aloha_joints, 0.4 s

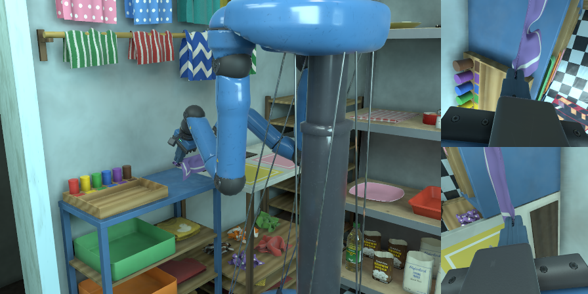R joints -18 -4 133 -4 -97 -75, 467 -109 878, 53 9 -85, 85 0 53, 2. L joints -20 -3 132 -5 -97 -74, 467 99 879, 52 -9 -85, -85 0 -53, 2. Torso joints 598. Base. Camera -748 1151 1323, 66 -71 -24, -73 -68 -1
[-0.346, -0.058, 2.305, -0.096, -1.695, -1.290, 0.02, -0.311, -0.070, 2.314, -0.077, -1.686, -1.312, 0.02, 0.598, 0.000, 0.000, 0.000]

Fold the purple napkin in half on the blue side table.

[-0.387, -0.186, 2.352, -0.121, -1.605, -1.251, 0.03, -0.362, -0.202, 2.357, -0.110, -1.583, -1.266, 0.00, 0.598, 0.000, 0.000, 0.000]
